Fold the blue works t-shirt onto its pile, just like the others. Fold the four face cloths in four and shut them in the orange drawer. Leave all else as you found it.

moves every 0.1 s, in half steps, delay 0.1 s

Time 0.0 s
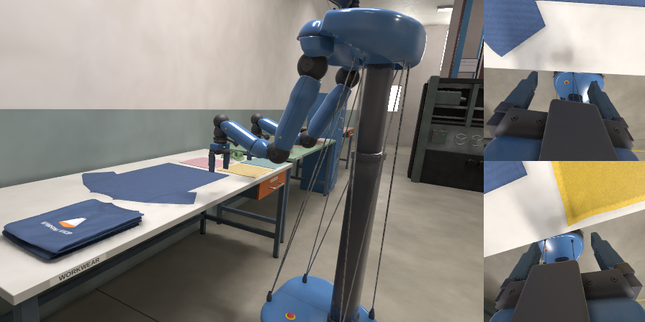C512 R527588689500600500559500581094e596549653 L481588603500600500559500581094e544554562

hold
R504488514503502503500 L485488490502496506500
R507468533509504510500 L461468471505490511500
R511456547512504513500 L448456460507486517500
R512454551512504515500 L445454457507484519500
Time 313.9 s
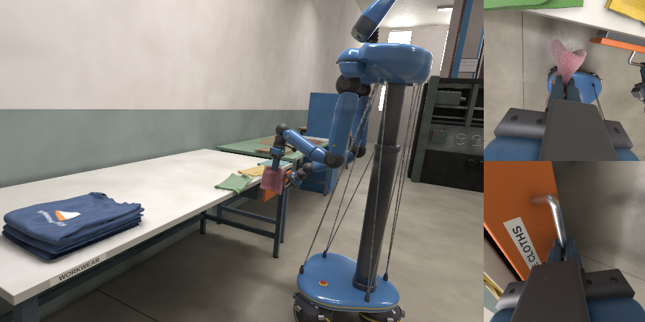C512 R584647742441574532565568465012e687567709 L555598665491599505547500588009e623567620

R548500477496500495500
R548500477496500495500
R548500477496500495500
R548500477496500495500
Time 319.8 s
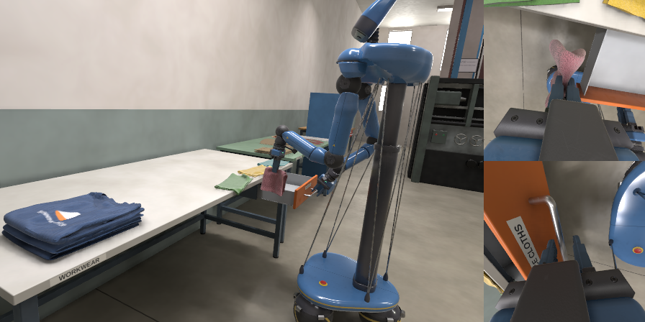C512 R631643716452584526574555461032e721555731 L557601667492600503548501588009e622567620

R512452497 L511524524497500497500
R509444510501496496500 L511524526495500497500
R508438523502492493500 L511524526496500499500
R509440533504490491500 L510520522496500499500
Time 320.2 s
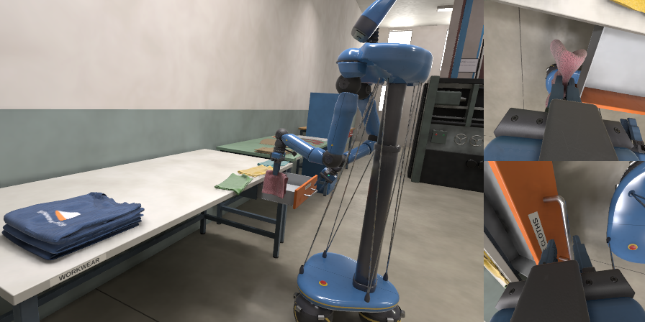C512 R634632717453585525576553462032e725551736 L559607673494600500547503588009e621567621

R510448537504488491500 L509516518496500499500
R508450537504486491500 L509514518496502499500
R506454538503486489500 L509514518496502499500
R505458540503486489500 L509514518496500499500
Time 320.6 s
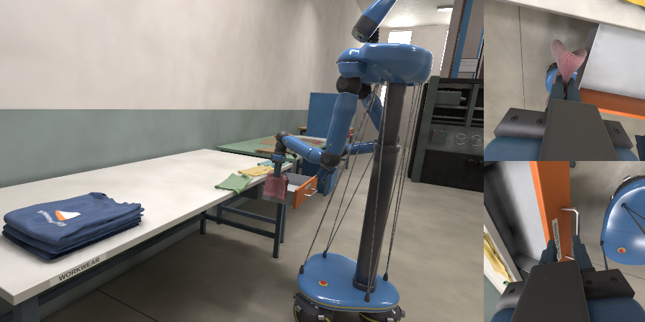C512 R636620725457588523583548471032e737546714 L561610677494600497548506588009e620567624

R505460540503484489500 L510514520496500499500
R506460544505482488500 L511516524494500500500
R503458549505478486500 L514520529492500502500
R496460555504476484500 L518522535492500502500
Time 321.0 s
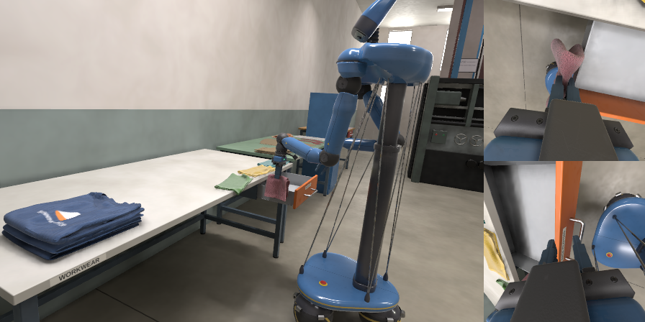C512 R637611734463591520590541482032e730547686 L563614682495600492547509588009e619566626

R486462562504474484500 L518522535492500502500
R475466567504472484500 L518524535492500502500
R465470570503472482500 L518524536494500502500
R457472572503470482500 L518522536495500504500
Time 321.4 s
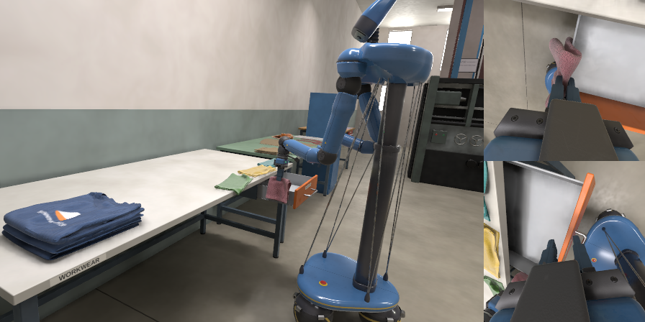C512 R633603748470594516595530502032e710556681 L567619690493599487547515587009e617566631

R450472574504470484500 L518522535495500504500
R445474573502470485500 L518522536495502504500
R440480570502468485500 L520522536494502502500
R439484564502468485500 L520524536496500501500
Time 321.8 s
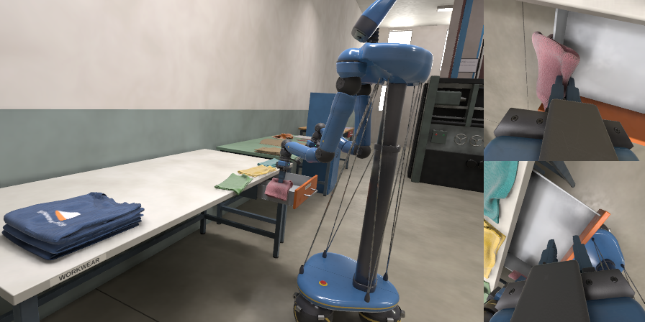C512 R622597764478597512595519525032e690566700 L572625698490598482547520586009e616564637

R437488559501470487500 L518526536497500503500
R436492553501472489500 L520528536497500503500
R436496547501472489500 L520528536497500503500
R437498542499472490510 L520530536496500501500
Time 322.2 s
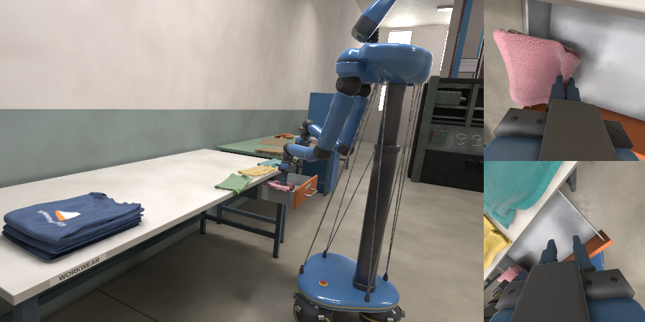C512 R608595777485599508588509547032e672567718 L576631706488597479546524585009e615562644

R436498540499472490500 L521530538496500501500
R436500540499472490519 L519530538497500503500
R434502541500474492500 L518528535
R434504541498474492528 L517524531
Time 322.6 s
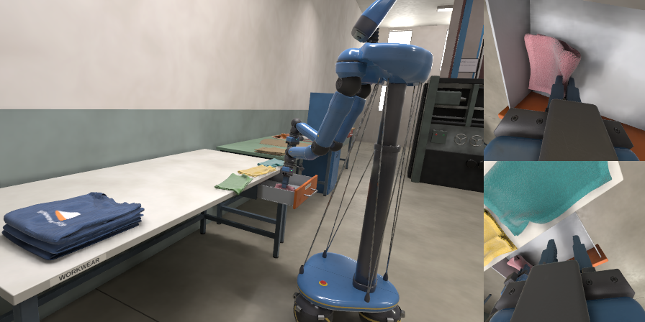C512 R594596786492600504576503565039e657563731 L580638714487596476546527585009e614558654

R434506539498474492500 L516522529
R435506536498474494500 L516520527
R439508535499476496500 L513516525
R444510532499480496500 L510512522
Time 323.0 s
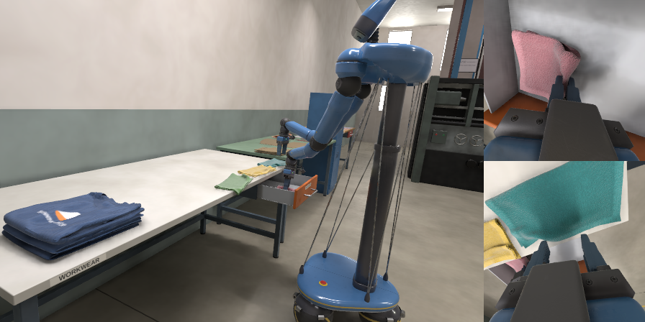C512 R580597794497600501562501578060e643554742 L584643720487596476546527585009e613553663

R455510525499484496500 L509510516
R465506518499488498500 L507508511
R478504510500492500500 L504504505
R489502505 L503500503
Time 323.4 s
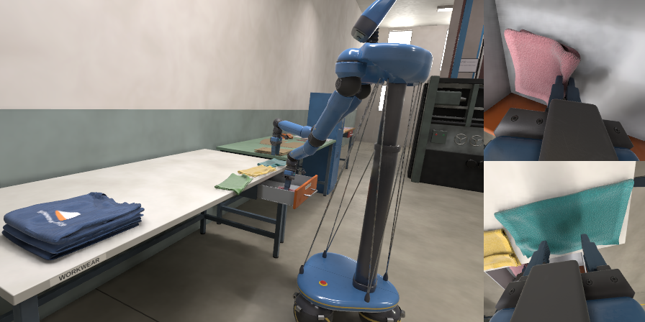C512 R571599800500600500553500585060e633545749 L586645723487596477546527585009e612548670

R496500501
L502500499498500501500
R500500500500500500500
hold
